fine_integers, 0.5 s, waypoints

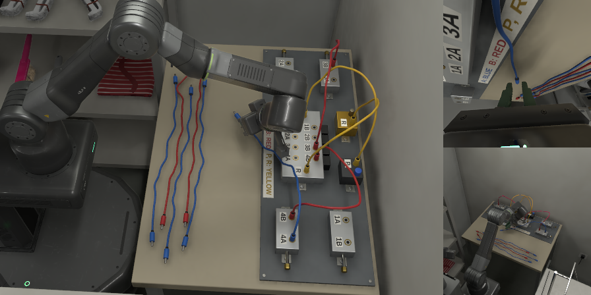R 611 52 847, -36 53 -77, -83 -56 0, 20. Base. Camera 584 -811 1948, -3 57 -82, 100 5 0
61143,5209,84744,-23741,12508,8641,1979,0,0,0

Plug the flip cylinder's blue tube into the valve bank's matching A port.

59159,8072,82420,-23669,12605,8625,1979,-2,-9,0
